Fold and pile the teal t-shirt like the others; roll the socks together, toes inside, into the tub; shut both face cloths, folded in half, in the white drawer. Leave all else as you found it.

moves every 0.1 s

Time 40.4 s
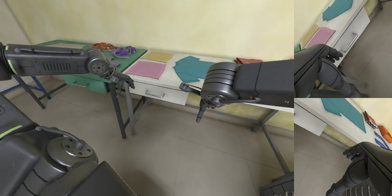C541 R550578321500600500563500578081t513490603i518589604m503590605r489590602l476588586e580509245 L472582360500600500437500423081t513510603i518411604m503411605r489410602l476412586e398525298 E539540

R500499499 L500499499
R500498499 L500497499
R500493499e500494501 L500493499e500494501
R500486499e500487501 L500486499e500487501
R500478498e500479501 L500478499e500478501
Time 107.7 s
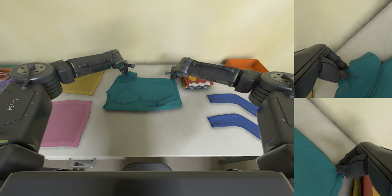C556 R539626378500600505500495600000t514538605i519544606m504543606r489538602l477540592e592565300 L464625390500600505500505400000t512468605i518459605m504459606r489462602l477460592e417562307 E500554

hold
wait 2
R500498498 L500496496
R500497497499500500500 L500493494499500501500
R500496496 L500488492498500501500
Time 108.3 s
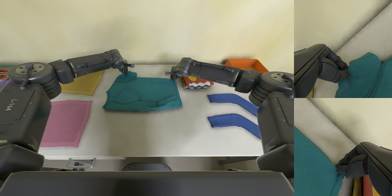C556 R539626377500600505500495600000t514538605i519544606m504543606r489538602l477540592e592565299 L464624390500600505500505400000t512468605i518459605m504459606r489462602l477460592e417562307 E500554

R500495496498500500500e499494502 L500486490
R500495496 L500484489498500500500
R501495495498500500500 L500483487497500500500
R500494494498500500500 L500482485e492486497
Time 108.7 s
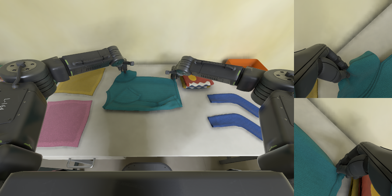C556 R539625376500600503500497600000t514538605i519544606m504543606r489538602l477540592e592563300 L464619387500600503500503400000t512468605i518458605m504459606r489462602l477460592e414559306 E500554

R501494494498500500500 L500480483497500500500e491486496
R500493493498500500500 L500480479e487487494
R500494491498500500500 L500481476e485488493
R500494490 L499483472
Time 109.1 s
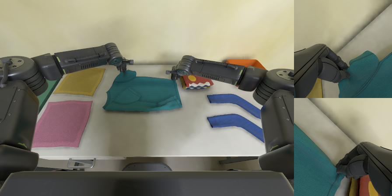C556 R539624374500600501500499600000t514538605i519544606m504543606r489538602l477540592e593562299 L464613381500600501500501400000t512468605i518458605m504459606r489462602l477460592e410555305 E500554

R501493489 L500485470
R500494488 L500488467
R500495487 L500492466
R500497487 L500498465
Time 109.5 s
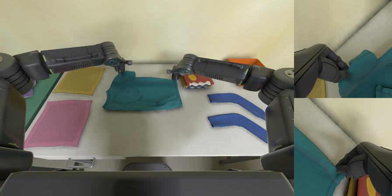C556 R539621371500600500500500600000t514538605i519544606m504543606r489538602l477540592e595560298 L464608371500600501500501400000t512468605i518458605m504459606r489462602l477460592e404551301 E500554

R500499487 L500504466
R500501487 L500510467
R500503488 L500514468
R500504488 L500517470
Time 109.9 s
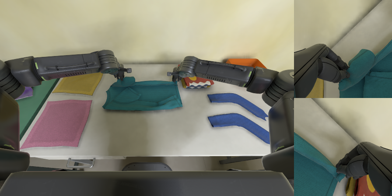C556 R539621367500600500500500600000t514538605i519544606m504543606r489538602l477540592e598560296 L464611360500600501500501400000t512468605i518458605m504459606r489462602l477460592e399553298 E500554

R500505489 L500518473e494507495
R500506490 L500520476e494508495
R500507491 L500521479e495507496
R500507492 L500521481
